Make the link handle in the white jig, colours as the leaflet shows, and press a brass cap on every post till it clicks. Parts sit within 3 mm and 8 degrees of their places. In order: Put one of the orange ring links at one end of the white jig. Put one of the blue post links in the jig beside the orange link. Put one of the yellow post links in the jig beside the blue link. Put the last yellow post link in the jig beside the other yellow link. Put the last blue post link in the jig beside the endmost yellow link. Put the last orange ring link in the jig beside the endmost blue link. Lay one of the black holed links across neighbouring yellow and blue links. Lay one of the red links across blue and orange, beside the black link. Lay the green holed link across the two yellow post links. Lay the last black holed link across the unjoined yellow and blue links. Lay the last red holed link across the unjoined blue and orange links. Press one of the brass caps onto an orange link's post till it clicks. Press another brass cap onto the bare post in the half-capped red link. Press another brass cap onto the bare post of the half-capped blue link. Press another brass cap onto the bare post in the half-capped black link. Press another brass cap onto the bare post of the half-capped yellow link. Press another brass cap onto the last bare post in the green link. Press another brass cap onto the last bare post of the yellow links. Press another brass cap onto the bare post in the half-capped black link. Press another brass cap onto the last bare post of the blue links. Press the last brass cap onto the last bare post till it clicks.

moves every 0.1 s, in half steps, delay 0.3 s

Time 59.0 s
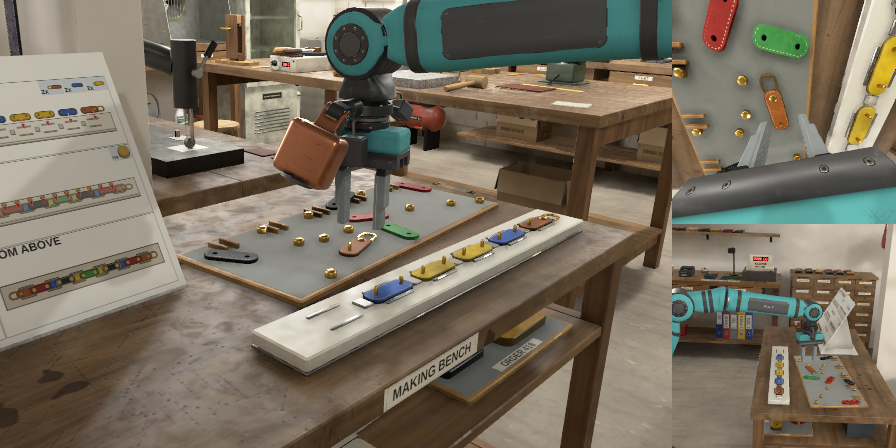C519 R508571465500600500591500459040

hold
R500512500
R500526500
R500534500
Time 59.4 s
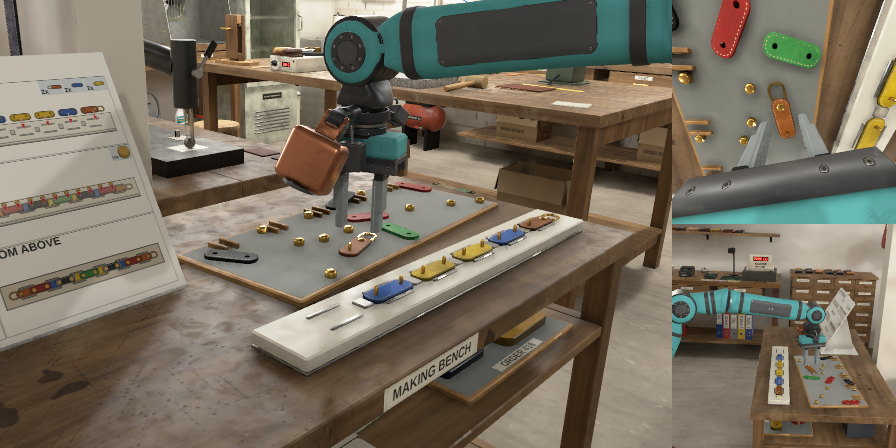C519 R507572467500600500592500460040

R500532498
R500522498500500500500
R500514498
hold
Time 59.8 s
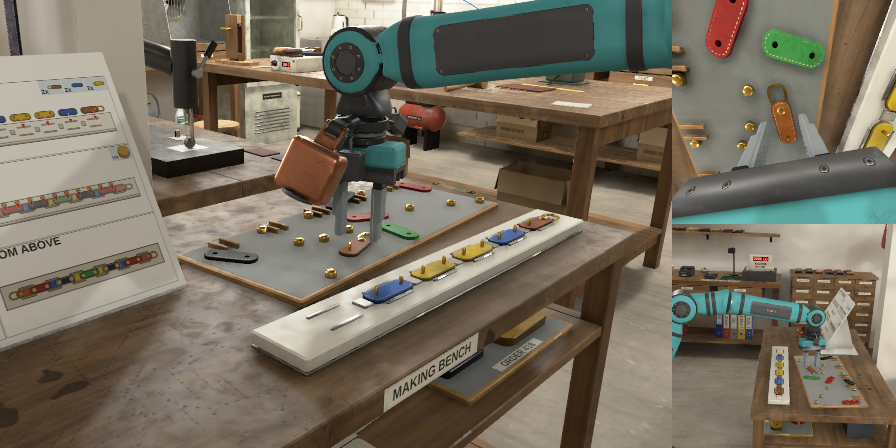C519 R507577467500600500592500460040

hold
hold
R502498498500500500484
hold
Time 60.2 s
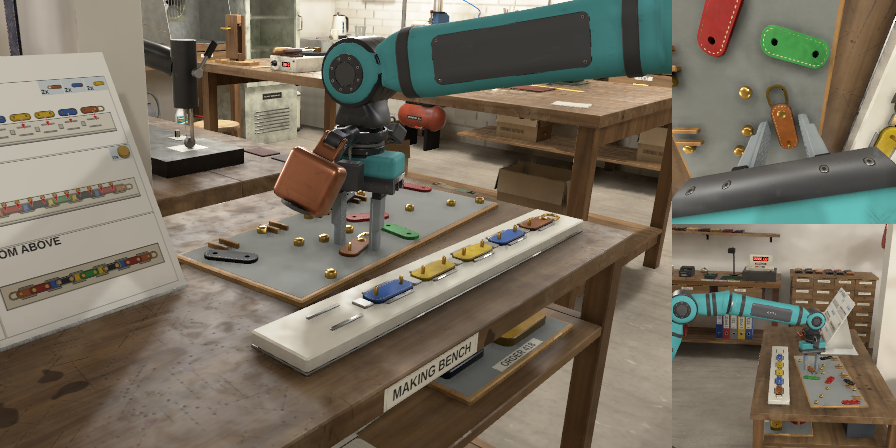C519 R507578467500600500592500460040

hold
hold
hold
R500498498500500500495
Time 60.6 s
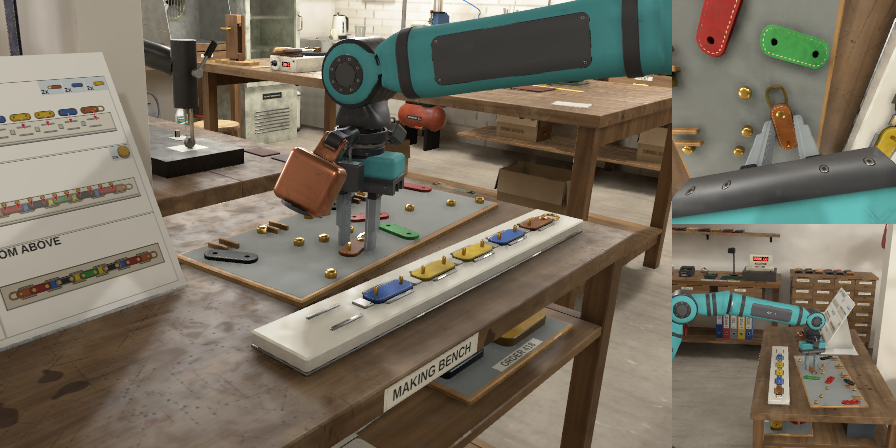C519 R507579467500600500592500460027

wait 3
R502486498
R502472498
R501454494500506500500
R501444492500512500500
R499444486500524500500
R498452479500532500500
R497464473500542500500
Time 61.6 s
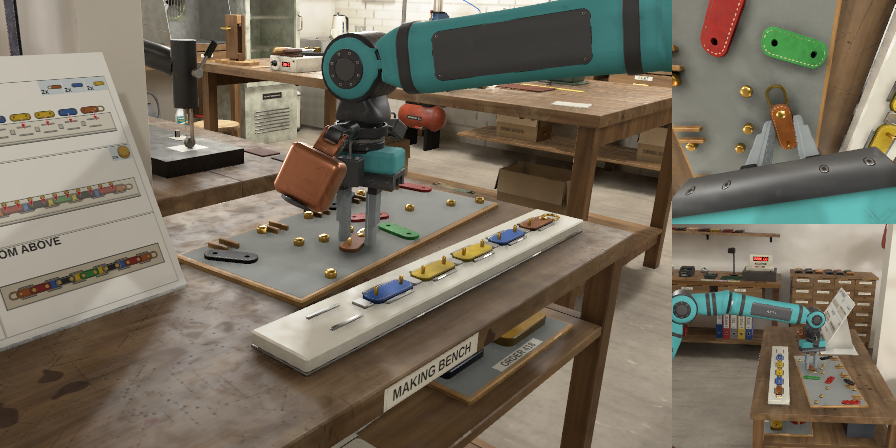C519 R507575467500600500591500459027

R498476469500548500500
R498488467500552500500
R496494465500554500500
R496496465500554500500
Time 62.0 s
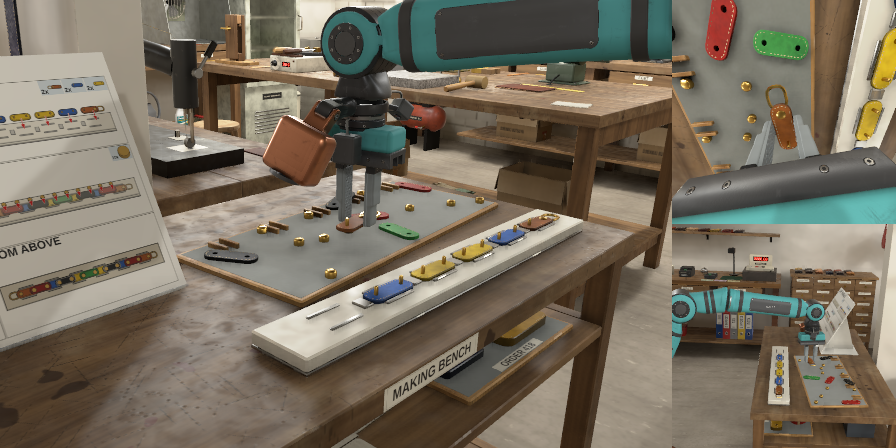C519 R507568463500600500582500442027

R496496465500554500500
R496496465502556502500
R498496465502556502500
R498496465500556502500
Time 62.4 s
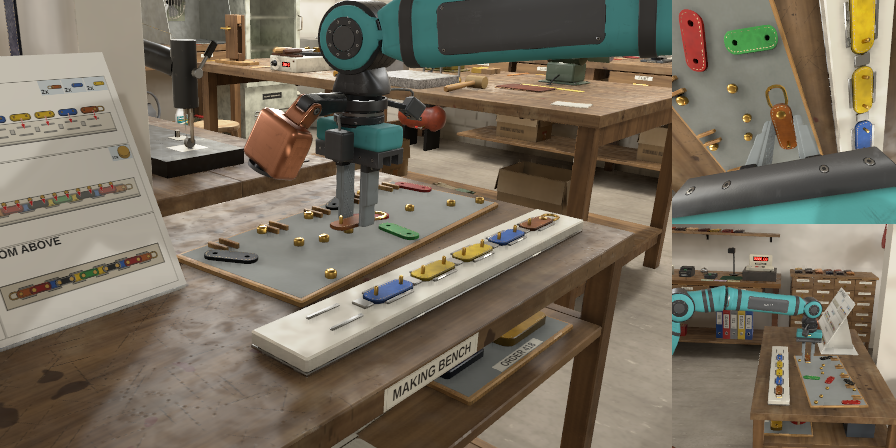C519 R506568459501600500565499424027

R498498465500554500500
R496498465500554500500
R496498465500554500500
R496498465500556500500
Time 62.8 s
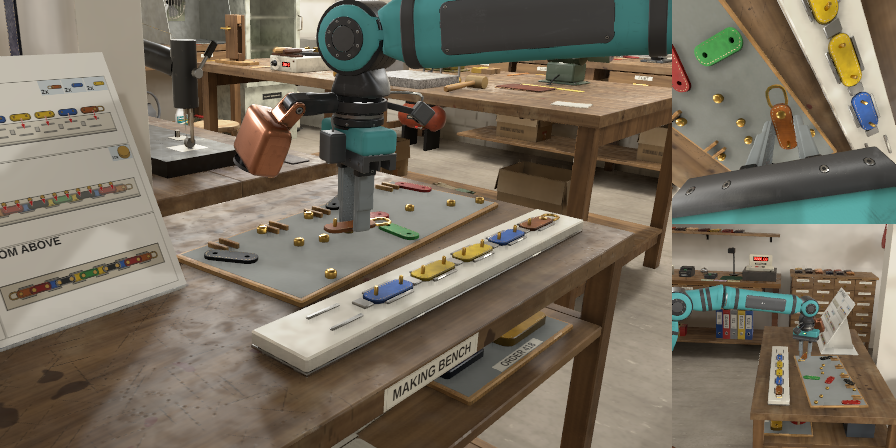C519 R506567454500600500540500409027

R496496467500556500500
R496498467500556500500
R496498465500554500500
R498498465500554500500
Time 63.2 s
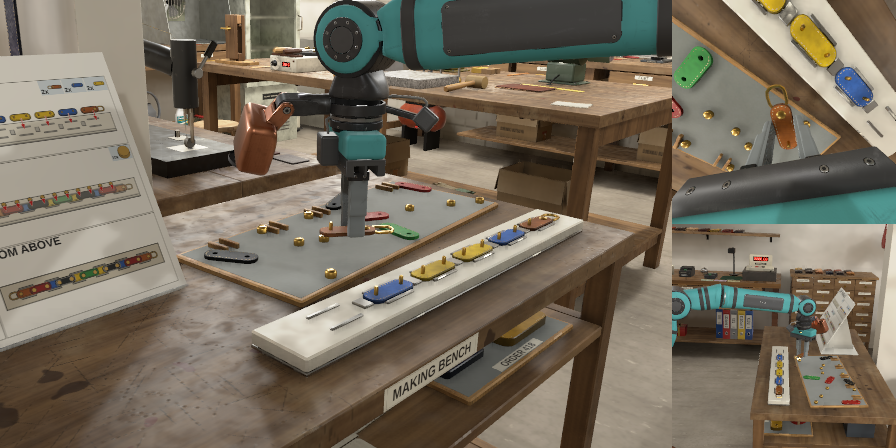C519 R505567449500600500513500401027

R498496465500554500500
R498496467500556500500
R496496465500556500500
R496498465500556500500
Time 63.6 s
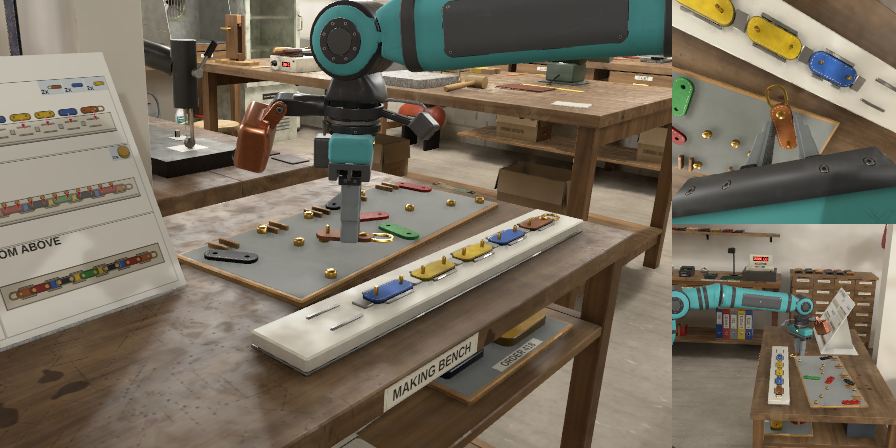C519 R504568444500600500481500402027

R496498465500554500500
R498498467500554500500
R498496467500554500500
R496496467500556500500
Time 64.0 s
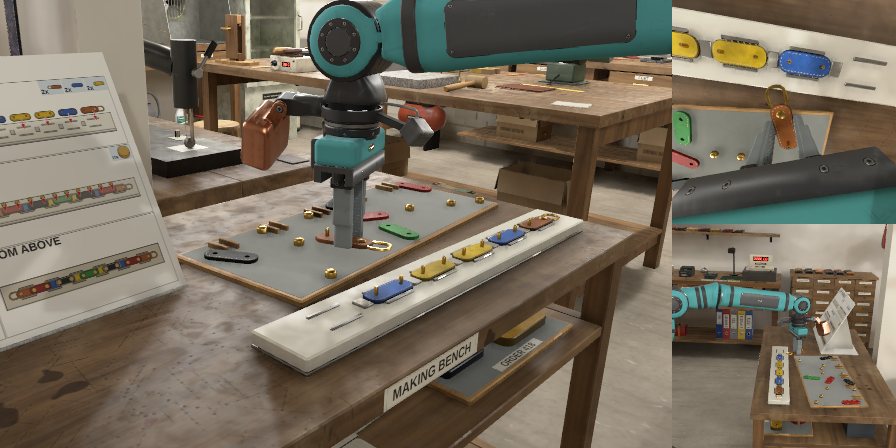C519 R503567438500600500454500411027

R496498465500556500500
R496498465500556500500
R498498467500554500500
R498498467500554500500
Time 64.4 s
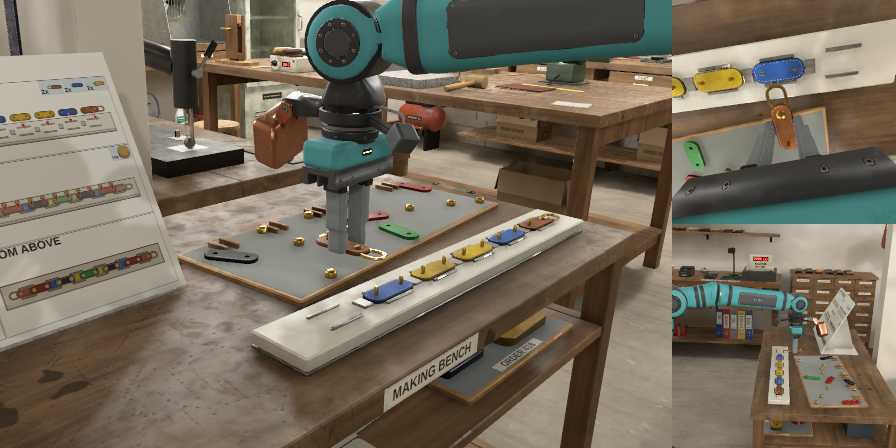C519 R503567434500600500433500426027

R496498467500554500500
R496498465500554500500
R496496465500556500500
R498496467500556500500
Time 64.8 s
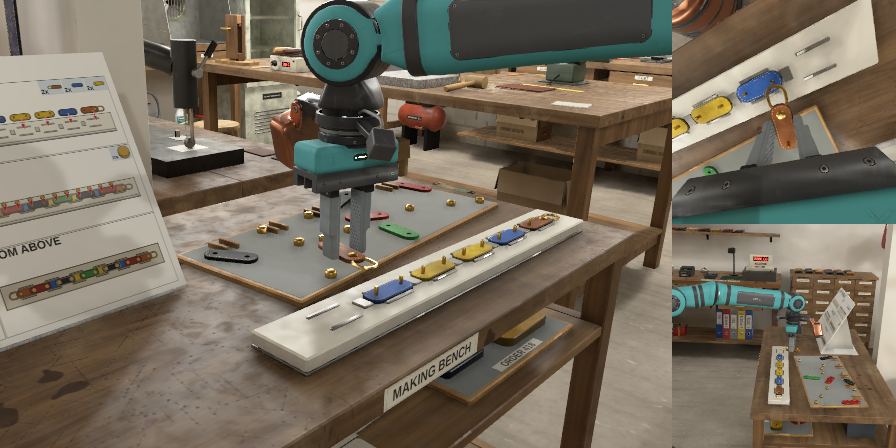C519 R502567429500600500415500448027

R498496467500556500500
R498496467500554500500
R498496465500554500500
R498496467500554500500
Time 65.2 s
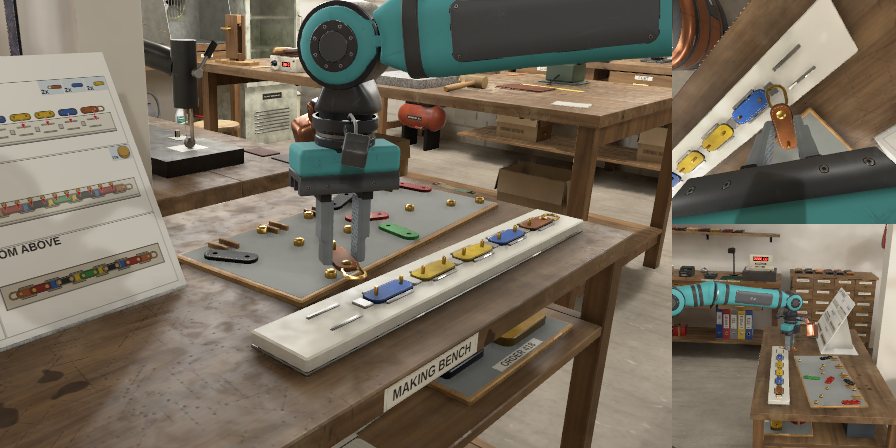C519 R501567424500600500403500474027

R498498467500556500500
R496498467500556500500
R496498465500556500500
R496498465500554500500
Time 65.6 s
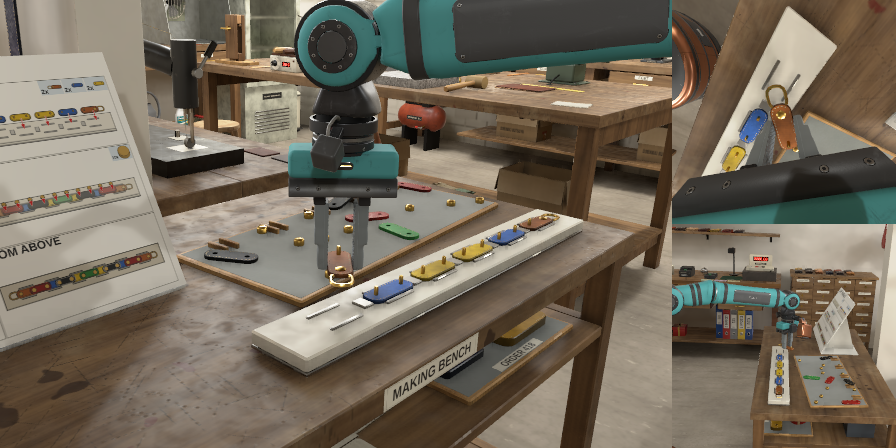C519 R501567419500600500400500502027

R498498467500554500500
R498498467500554500500
R498500467498554500500
R498504469498552500500
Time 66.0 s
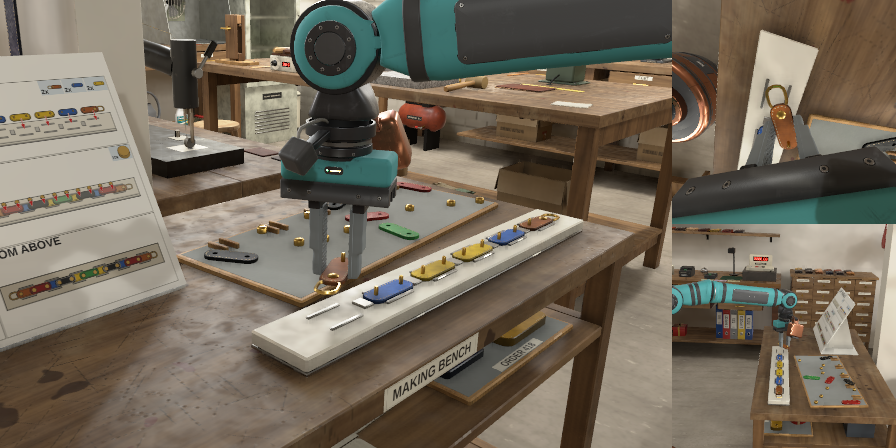C519 R500567414500600500405500531027

R497510471498546500500
R498518477500536500500
R499522484500526500500
R502518490500516500500
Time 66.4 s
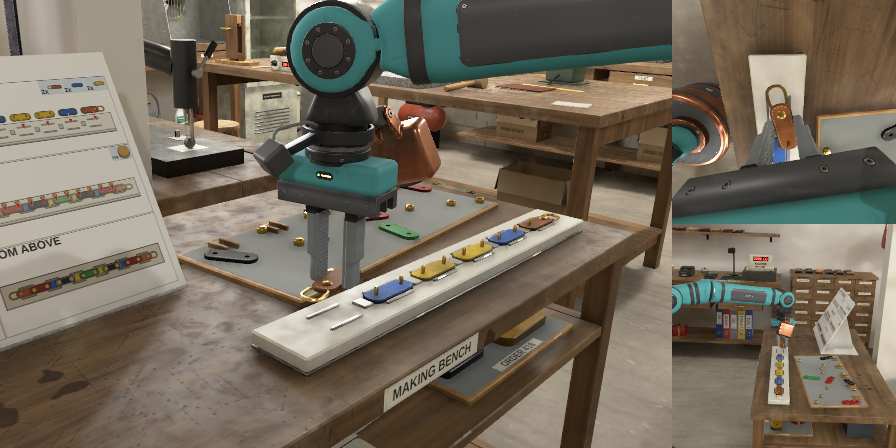C519 R499568409500600500419500558027

hold
hold
hold
hold
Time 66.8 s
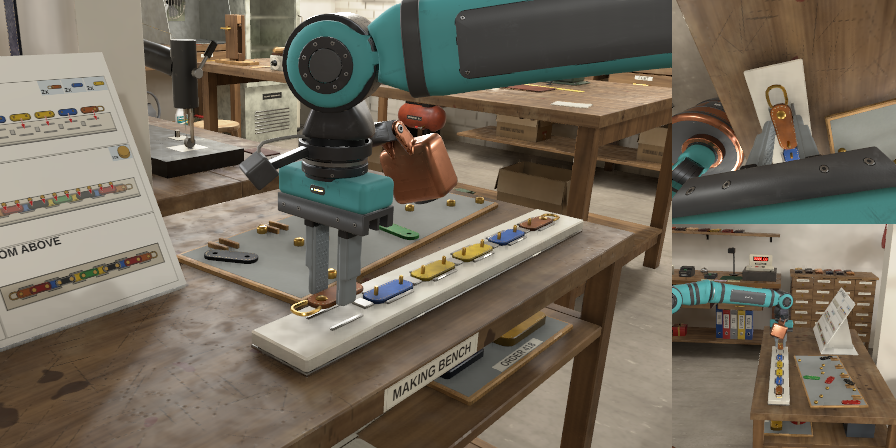C519 R499571407500600500426500567027

R500506500500502500500
R500514500
R500520500
R502520500
R502514500
